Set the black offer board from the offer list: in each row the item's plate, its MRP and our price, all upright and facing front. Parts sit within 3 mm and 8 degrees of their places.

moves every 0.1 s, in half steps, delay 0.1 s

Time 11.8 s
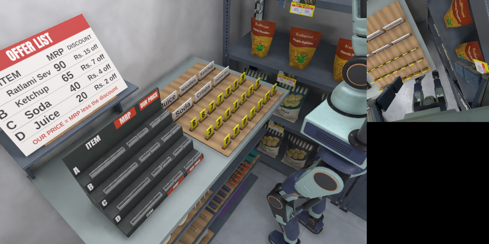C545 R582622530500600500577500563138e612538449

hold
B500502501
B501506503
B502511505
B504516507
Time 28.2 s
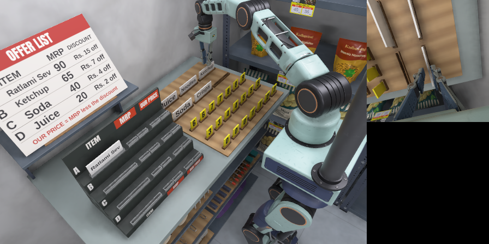C545 R514686551501600500424501565020e551596474

R498548501
R498550501
R500534500502500499480
R500518500
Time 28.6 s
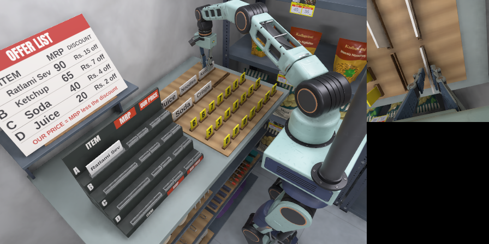C545 R514694551501600500424501565020e550600475

R500508500
hold
hold
hold
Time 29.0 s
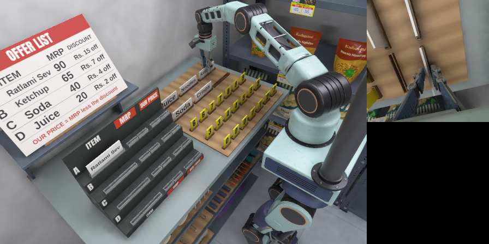C545 R514696551501600500424501565019e550600475

hold
hold
hold
R500460500
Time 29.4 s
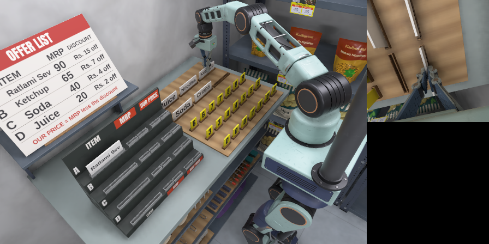C545 R514696551501600500424501565004e550600475

R500420496
R506412480
R511430457e505412464
R505442436
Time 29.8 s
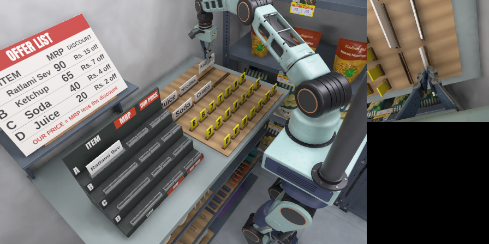C545 R515680546501600501424500565004e551585470

R494450417
R486458405
R482464400
R480468395
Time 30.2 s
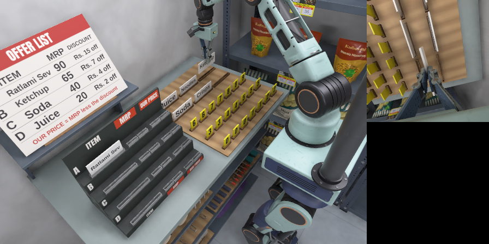C545 R513671529501600501424500565004e552569460

R479472393
R478476396
R475478395
R475480395
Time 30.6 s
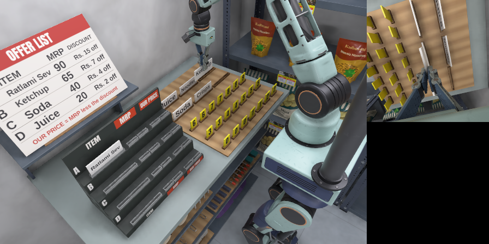C545 R507664503501600501424500565004e554552441

R474480393
R472480392
R472482394
R471484395
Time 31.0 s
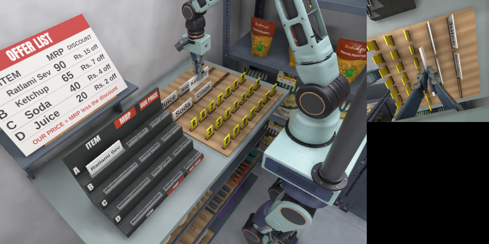C545 R501660479501600501424500565004e556544428

R470484397
R467484396
R465484397
R462486399
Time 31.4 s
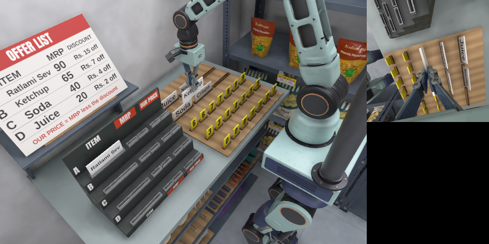C545 R494657457501600501424500565004e557540418

R455490400
R447490401
R443492405498500501500
R437494408
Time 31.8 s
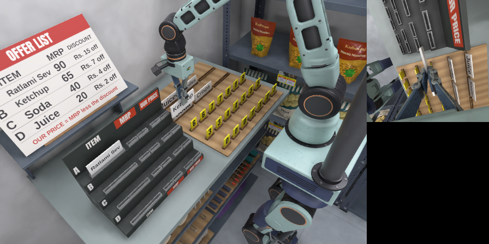C545 R484655437501600501424500565004e556540413

R437496412
R434496411
R432496411
R433498412
